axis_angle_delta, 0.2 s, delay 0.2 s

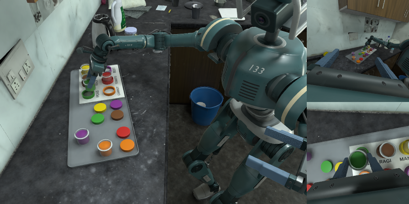R 578 -445 960, 47 -6 -88, -14 -99 0, 55. L 346 316 1240, 47 -88 -7, -88 -45 -16, 110. Base. Camera 682 512 1652, -30 -68 -67, -91 42 -1

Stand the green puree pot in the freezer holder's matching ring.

right position: -0.7 -1.1 -1.0; rotation: 0.45 0.46 0.77 0.7; gripper: 5.3
left position: 0.0 0.0 0.0
base: 0.0 0.0 0.0
